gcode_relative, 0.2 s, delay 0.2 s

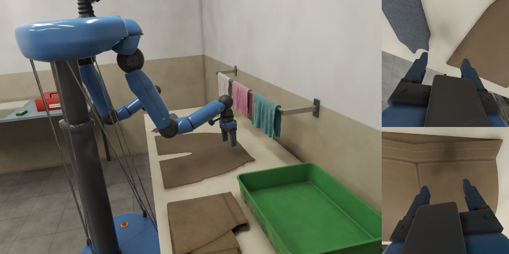R 495 -405 76, 6 -3 -100, -35 -94 1, 73. L 447 131 76, 0 0 -100, -31 -95 0, 73. Base. Camera -590 -1251 702, 65 67 -36, 70 -71 -7

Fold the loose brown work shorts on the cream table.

T1 G91 G1 X30.4 Y23.0 Z-0.5 A0.3 B0.1 C-2.3 S68.0
T2 G91 G1 X-7.4 Y-7.7 Z-2.9 A0.1 B0.0 C-2.6 S68.0
